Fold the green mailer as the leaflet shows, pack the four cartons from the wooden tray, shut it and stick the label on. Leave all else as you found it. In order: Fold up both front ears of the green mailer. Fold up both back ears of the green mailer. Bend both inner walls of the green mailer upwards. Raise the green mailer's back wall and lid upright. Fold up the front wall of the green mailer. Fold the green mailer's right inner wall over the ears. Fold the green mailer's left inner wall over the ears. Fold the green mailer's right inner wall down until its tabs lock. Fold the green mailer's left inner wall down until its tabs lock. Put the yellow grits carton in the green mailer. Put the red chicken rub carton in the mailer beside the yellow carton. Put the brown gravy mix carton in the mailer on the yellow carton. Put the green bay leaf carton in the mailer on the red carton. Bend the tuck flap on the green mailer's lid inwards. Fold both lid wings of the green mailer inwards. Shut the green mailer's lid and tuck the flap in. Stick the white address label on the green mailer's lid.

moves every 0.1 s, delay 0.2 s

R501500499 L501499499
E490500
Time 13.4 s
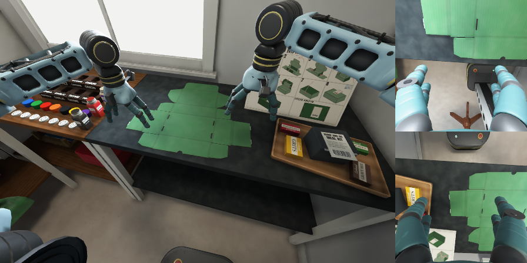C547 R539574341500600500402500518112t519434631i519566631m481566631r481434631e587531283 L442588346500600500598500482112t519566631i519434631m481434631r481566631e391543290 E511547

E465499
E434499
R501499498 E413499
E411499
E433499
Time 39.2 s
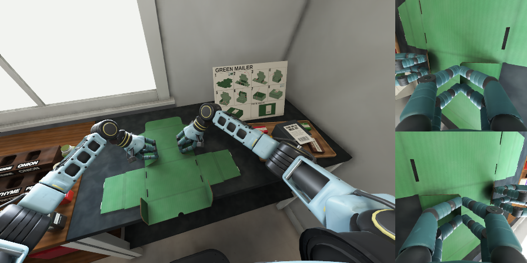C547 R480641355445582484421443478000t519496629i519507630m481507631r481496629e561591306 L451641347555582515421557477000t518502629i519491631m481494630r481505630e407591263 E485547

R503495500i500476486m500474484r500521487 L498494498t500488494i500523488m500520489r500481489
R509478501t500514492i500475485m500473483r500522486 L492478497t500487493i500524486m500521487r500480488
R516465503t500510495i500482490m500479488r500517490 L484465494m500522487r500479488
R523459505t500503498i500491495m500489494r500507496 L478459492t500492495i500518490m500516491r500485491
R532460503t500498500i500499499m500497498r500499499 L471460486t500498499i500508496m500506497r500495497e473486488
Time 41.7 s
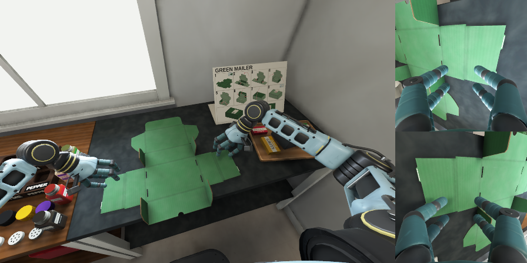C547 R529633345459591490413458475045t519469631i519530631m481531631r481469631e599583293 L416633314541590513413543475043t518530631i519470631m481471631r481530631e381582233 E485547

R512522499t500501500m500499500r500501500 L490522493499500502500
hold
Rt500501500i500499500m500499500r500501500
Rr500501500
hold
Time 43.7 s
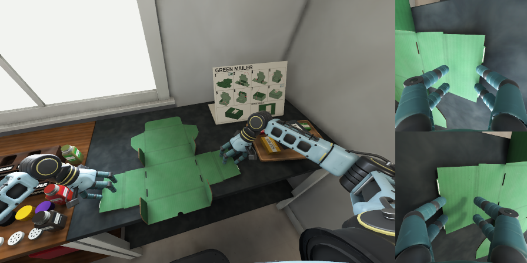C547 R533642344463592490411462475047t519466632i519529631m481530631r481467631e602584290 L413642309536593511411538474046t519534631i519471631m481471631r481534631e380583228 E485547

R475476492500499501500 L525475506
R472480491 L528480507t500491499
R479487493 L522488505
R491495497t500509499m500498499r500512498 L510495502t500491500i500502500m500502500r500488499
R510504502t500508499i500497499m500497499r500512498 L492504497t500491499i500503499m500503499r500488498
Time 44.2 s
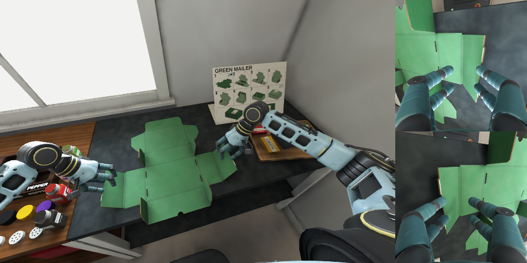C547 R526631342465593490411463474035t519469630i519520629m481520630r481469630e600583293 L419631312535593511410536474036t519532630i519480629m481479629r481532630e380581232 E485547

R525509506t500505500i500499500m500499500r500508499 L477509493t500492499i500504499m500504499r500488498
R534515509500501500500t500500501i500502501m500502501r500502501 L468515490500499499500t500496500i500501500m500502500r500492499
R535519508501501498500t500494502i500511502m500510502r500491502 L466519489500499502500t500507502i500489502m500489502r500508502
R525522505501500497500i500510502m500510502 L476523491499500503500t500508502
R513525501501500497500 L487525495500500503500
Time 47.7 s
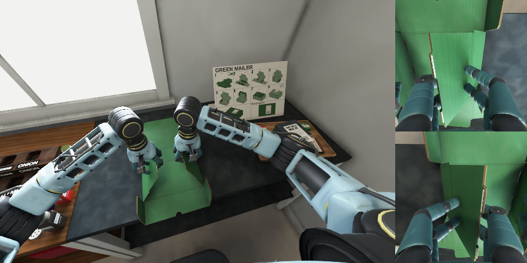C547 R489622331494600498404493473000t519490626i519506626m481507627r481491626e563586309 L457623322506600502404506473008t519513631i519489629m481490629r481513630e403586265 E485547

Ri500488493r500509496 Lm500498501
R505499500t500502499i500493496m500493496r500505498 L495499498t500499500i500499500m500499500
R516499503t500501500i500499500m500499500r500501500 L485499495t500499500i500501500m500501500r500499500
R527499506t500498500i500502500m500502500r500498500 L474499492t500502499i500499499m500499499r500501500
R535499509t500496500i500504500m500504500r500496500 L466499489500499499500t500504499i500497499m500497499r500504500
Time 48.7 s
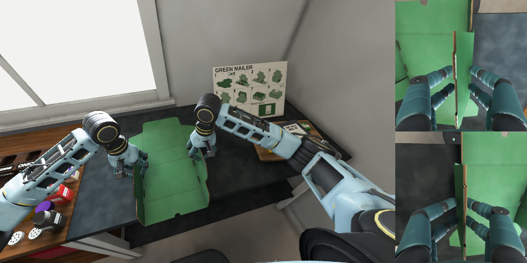C547 R503622335491600498404490473008t519486626i519511627m481511627r481487626e575586307 L442623318509600503404510472026t519522631i519480630m481480630r481522631e394585257 E485547

R533488508499500502500t500499501i500504501m500504501r500498501 L467488490501500497500r500498500
R526473506t500495503i500508503m500507503r500495503 L474473491r500498500
R521460505t500493503i500509503m500509503r500493503 L480460493
R515460503t500493503i500508503m500508503r500493503 L485460494
R510472501r500494502 L491472497
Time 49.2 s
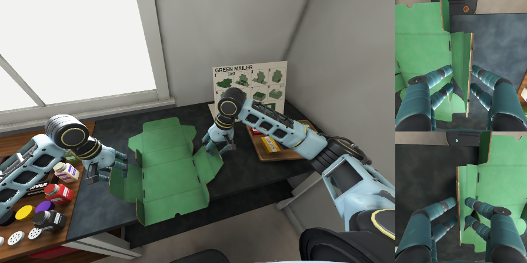C547 R516618339487599497405486473016t519484628i519515628m481516629r481484628e587583303 L429619314513599505405514473029t519523631i519477631m481478631r481523631e385582246 E485547

R505486500t500497501i500504501 L496486498
Rm500502501r500498501
hold
Rm500501500
R498499498t500494501i500506501m500506500r500494501 L501499500500500501500t500503500i500497500m500497500r500503500
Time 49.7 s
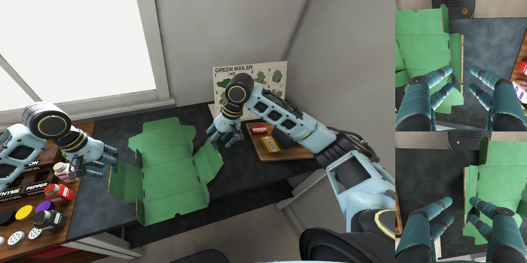C547 R520610340487599496405486473029t519478631i519522631m481522631r481478631e589579304 L426610313513599504405514473029t519523631i519477631m481478631r481523631e383578246 E485547

R480494495503500501500t500483501i500517501m500517500r500483501e490495508 L505493509499500504500e506495517
R459489491505500502500t500472500i500528500m500528500r500472500e477492516 L509489519498500507500r500502500e511487531
R442495488508499501500t500476500i500525500m500525500r500475500e465496520 L514494531497500509500e518480542
R435506487510500500500t500486499r500484499 L516505539497500510500e524482546
R432517486511500499500 L518514543497500510500e531488546
R433524485512500499500 L518519544498500511500
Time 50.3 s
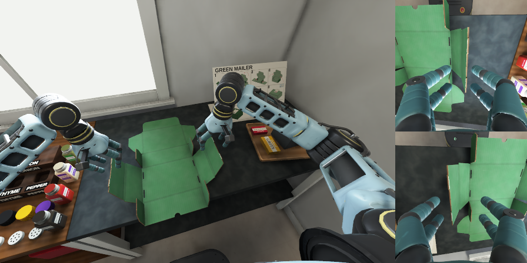C547 R510608338486599501405487473078t519452632i519546632m481546632r481454632e583578308 L428608318508600502404508472035t519526631i519475631m481475631r481525631e386575254 E485547

R440532488512501499500 L516523540498500509500
R451540493512501499500 L511526535498500507500
R463550498511501499500 L506530528497500505500
R472557503510501499500 L501532522497500503500
R478562506510501499500 L498533519496500502500
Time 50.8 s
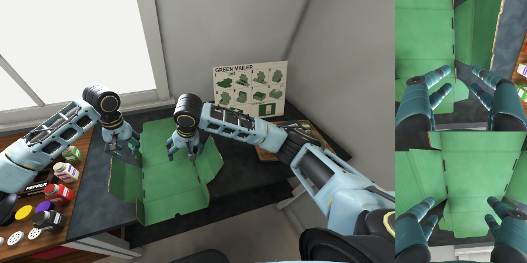C547 R485618334489598516404494472090t519447631i519553632m481553631r481448631e564582311 L434615334495600497404494472035t519526631i519474631m481475631r481525631e400572270 E485547

R482562507510501498500 L497532517496500501500
R488547505 L497524512497500501500
L499514506
hold
hold
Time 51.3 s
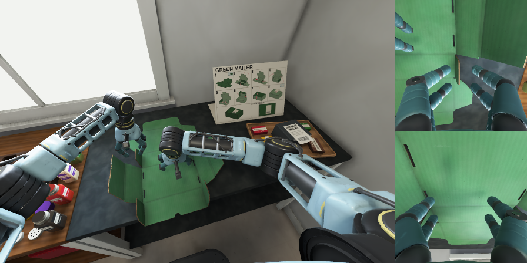C547 R475640336492596528404500473090t519447631i519553632m481553631r481447631e555589308 L433628343492599491404490473035t519526631i519474631m481475631r481525631e410573276 E485547

R501501499
L500500499
hold
hold
R501500500
hold
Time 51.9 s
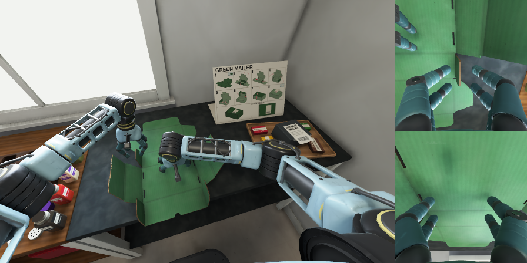C547 R475643337492595530404500473090t519447631i519553632m481553631r481447631e555590307 L433629343492599490404489473035t519526631i519474631m481475631r481525631e411574277 E485547

hold
R501506499 L501507499
R501512499 L502514499
R501517499 L502520500
R501517500 L502520500
R500512500 L502515500
hold
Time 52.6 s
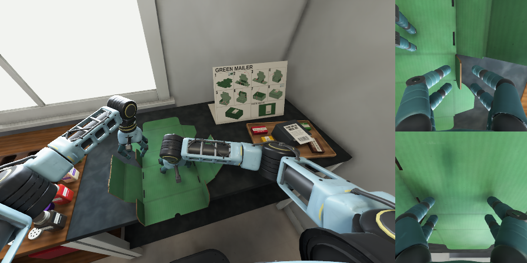C547 R475647337492595529404500473090t519447631i519553631m481553631r481447631e555591307 L433633344492599490404489473035t519526631i519474631m481475631r481525631e412575277 E485547

Ri500501500
Rt500501501
hold
R502511500
Rt500502501i500502500
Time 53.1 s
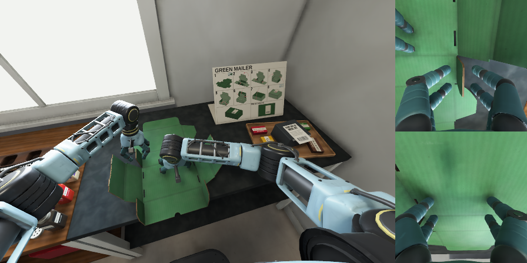C547 R474647338491595529404500473090t518446630i519552631m481553631r481447631e554591308 L434637345492599491404489473035t519526631i519474631m481475631r481525631e413577278 E485547

hold
Ri500502501 L499499501
Ri500502501
Ri500503501
Rt501502502 L500500501
R501511500502499500500
hold
Rt501502501
Ri500497500m500496500r500504500 Lt500504500i500503500m500506502r500494502
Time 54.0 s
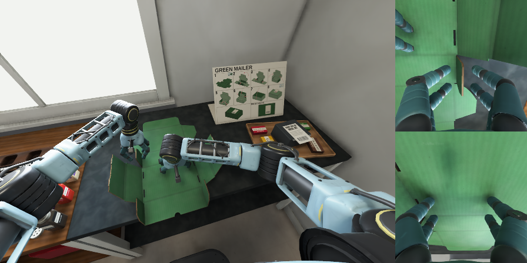C547 R475647338492595529404500473090t518447632i519552631m481553631r481447631e554591308 L433637345492599491404490473035t519526631i519474631m481475631r481525631e413576278 E485547

Rt500506500i500490501m500491501r500510501 Lm500515496r500485496
Rt500510501i500484501m500485501r500515501
Rt500510501i500487502m500489501r500510501 Lm500514495r500486495
Rt500508501i500491501m500497500r500502500 Lm500514494r500486494
Rt500506501i500494502m500504500r500496500 Lm500513493r500487493
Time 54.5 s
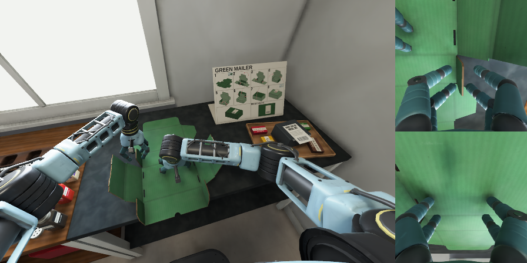C547 R475647338492595530404500473090t518446631i519552631m481545632r481456632e554591308 L433637345492599491404490473036t519529631i519477631m481486629r481514629e413576278 E485547

Rt500505501i500495502m500507500r500493500 Lm500513493r500487493
Rt500504501i500497501m500507499r500493500 Lm500513493r500487493
Rt500503501m500506499r500494499 Lm500513493
Ri500498500
Rt501502501i500499501m500503500r500497500
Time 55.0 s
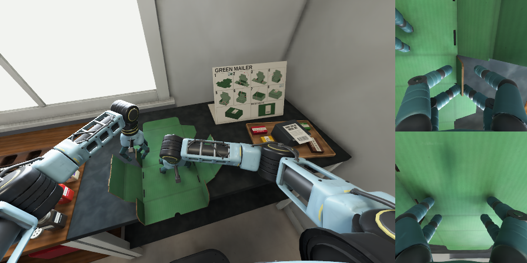C547 R475647338492595530404500473090t518446631i519552631m481546632r481454632e554591308 L433637345492599491404490473036t519529631i519477631m481493626r481507626e413576278 E485547

Rr500498500
Rm500502500r500498500
hold
Ri500500501 L501499499
L503495493501500501500
L506492485502500502500
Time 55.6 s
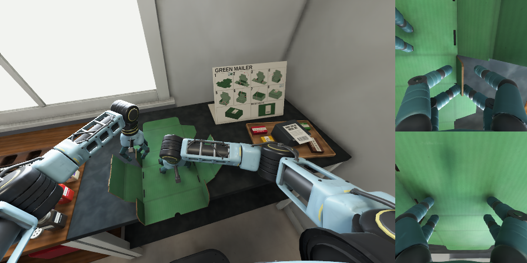C547 R474647338492595530404500473090t518446631i519552631m481551632r481449632e554591308 L433637345492599491404490473036t519529631i519477631m481493626r481507626e413576278 E485547

L509490477503500503500
Rr500499500 L511492471504500503500
Rm500501500 L512495467503500503500
L512499465502500502500e480505483
L512504464500500502500
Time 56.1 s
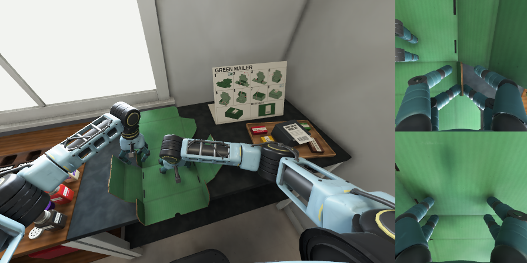C547 R475647337492595529404500473090t518446631i519552631m481551632r481449632e554591307 L436633338488599495405488472036t519529631i519477631m481493626r481507626e407578274 E485547

L511509465499500502500
L510514466498500502500
L509518469498500502500
L508520473498500502500
L506521478
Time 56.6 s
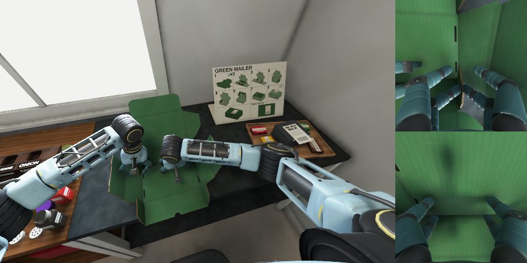C547 R474647338492595530404500473090t518446631i519552631m481552632r481448632e554592308 L440635325485599497405485472036t519529631i519477631m481494625r481508626e401581268 E485547

L504516485498500501500
hold
hold
hold
hold
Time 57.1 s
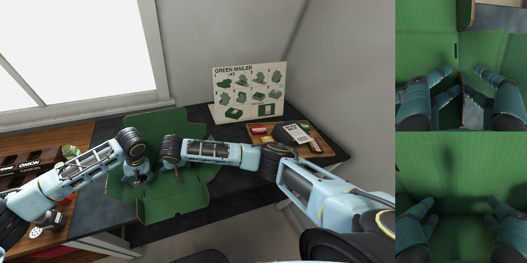C547 R474647338492595530404500473090t518446631i519552631m481552632r481448632e554592308 L442640318483599497405483472036t519529631i519477631m481494625r481508626e399584265 E485547

R502507500
R502504500
R501500500
R501496500
Rt500501500
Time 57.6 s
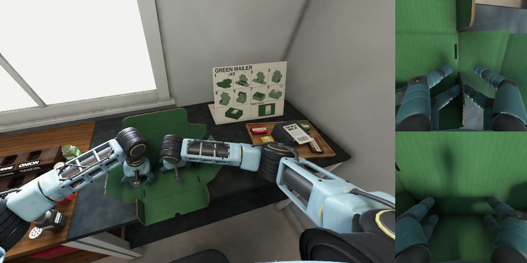C547 R475647338492595530404500473090t519447631i519553631m481552632r481448632e554591307 L442640318483599496405483472036t519529631i519477631m481494625r481508627e399584264 E485547

Rt500502500i500496501m500497500r500503500
R500497499t500499500i500501500m500501500r500499500
Rm500502499r500498499
hold
hold
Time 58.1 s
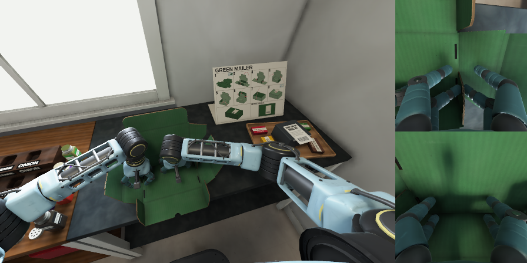C547 R475646337492595530404500473088t519448631i519552632m481551632r481449632e555591307 L443640317483599496405483472036t519529631i519477631m481494625r481508627e399584264 E485547

R504494482498500501500t500511500i500489500m500489500r500511500
R508489464497499502500m500488500r500513500 L500502499499500500500
R511485450496499503500t500510499i500490499m500488500r500512500 L500502499498500500500
R510486443495498504500t500510500i500490500m500488500r500512500 L500502500496500499500
R506491439493498504500t500512500i500489500m500488500r500512500 L500501501490500497500
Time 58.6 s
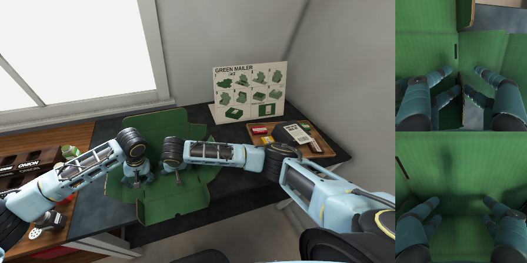C547 R476644331490595529404498472072t519456631i519544632m481544631r481457631e557592307 L443640317483599496405483472036t519529631i519477631m481494625r481508627e399584264 E485547

R500497434492498504500t500512500i500488500m500488500r500512500 L500500501483500495500
R496501432491498505500t500512500i500488500m500488500r500512500 L499500502479500494500
R493505431491498505500t500505500i500489500m500495500r500505500 L500499502478500494500e520493520
R488509431493498506500t500505500i500494500m500495500r500505500 L500500501484500496500
R484513432496498507500t500503499i500497499m500496499r500504499 L500501500490500497500
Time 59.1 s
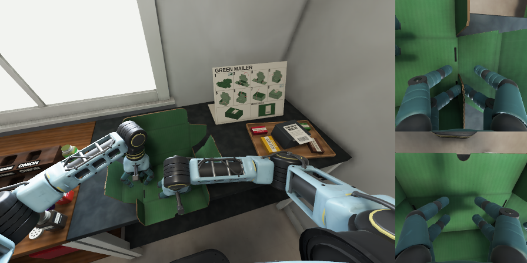C547 R477641306483597520405490470040t519473631i519529631m481527631r481473631e561596303 L442640317488597479405483475036t519529631i519477631m481494625r481508627e403583267 E485547

R481516432498498509500t500509498i500489497m500487497r500513497
R480516435499498509500t500503499i500495499m500495499r500504499 L500502499
R485512452500499507500t500507498i500488497m500490497r500510497
R492506472t500497501i500504501m500505501r500495501
Rr500495502
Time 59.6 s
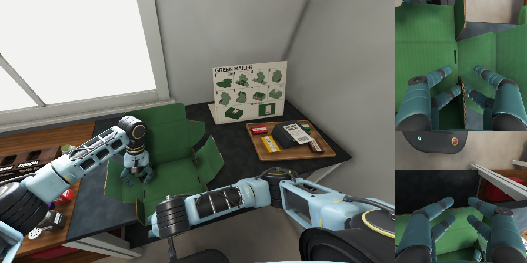C547 R470647279473595515408479468022t519480630i519519630m481519630r481481630e557605295 L443639318491594468404483477036t519529631i519477631m481494625r481508627e406581271 E485547

Rm500506502
Rm500503501
hold
R499506500501500500500t500499500
R497518501503500501500 L500503498
R495528501505499502500 L500504498
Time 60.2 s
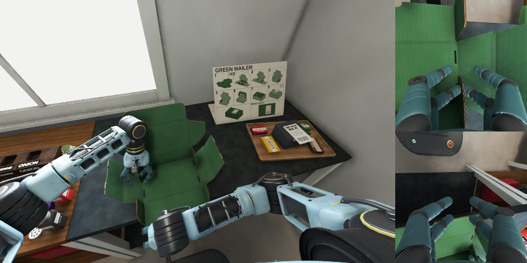C547 R469648275471594515408477468029t519478631i519523631m481523631r481478631e556607292 L443639318491594468404484477036t519529631i519477631m481494625r481508627e406581271 E485547

R495534501507499502500 L500505498
R495527504506500502500
R495513509504500501500
R495498513
R496487512
